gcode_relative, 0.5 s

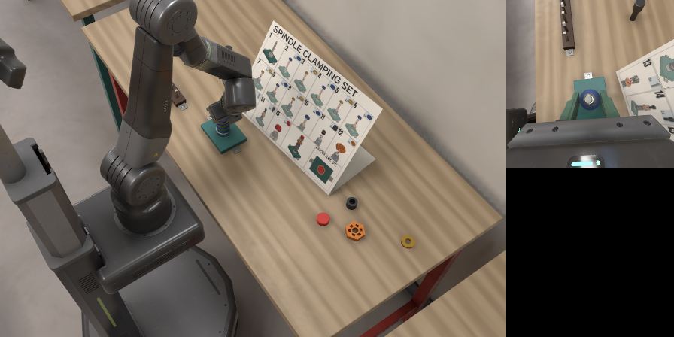R 387 126 949, 3 51 -86, 100 -6 0, 38. Base. Camera -123 -792 2249, 31 46 -83, 83 -56 0

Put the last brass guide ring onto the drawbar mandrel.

G91 G1 X0.1 Y0.1 Z-1.4 A0.0 B0.0 C0.0 S54.4
